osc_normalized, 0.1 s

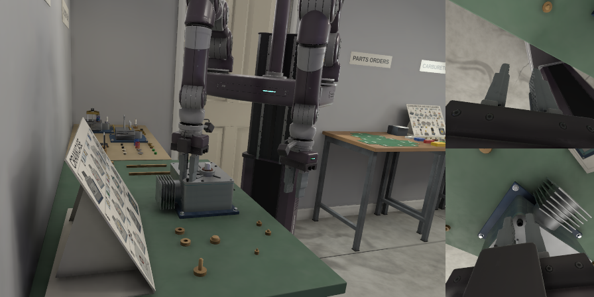R 394 -49 118, -1 -1 -100, 14 -99 1, 20. L 245 219 101, 0 0 -100, -39 -92 0, 32. Base. Camera 1172 485 426, -85 -47 -23, -50 86 8

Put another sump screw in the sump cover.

[-0.002, -0.013, 0.026, 0.000, 0.000, 0.000, 0.58, 0.000, 0.000, 0.000, 0.000, 0.000, 0.000, 0.31, 0.000, 0.000, 0.000]
